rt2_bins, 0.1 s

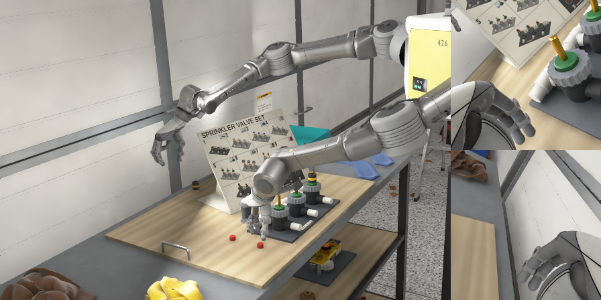R 805 -506 182, 0 0 -100, 100 0 0, 46, tips 14 20 134, 26 82 135, 7 82 136, -11 44 71. L 670 -70 63, 0 0 -100, -9 100 0, 33, tips 15 -26 134, 25 -75 135, 7 -76 136, -11 -43 71. Base. Camera 1190 1162 741, -32 -90 -30, -93 35 -7

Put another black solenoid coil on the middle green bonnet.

0 123 119 125 128 128 130 142 128 128 128 128 128 128 128 128 128 128 128 128 128 128 128 128 128 128 173 128 128 128 128 128 128 128 128 128 128 128 128 128 128 128
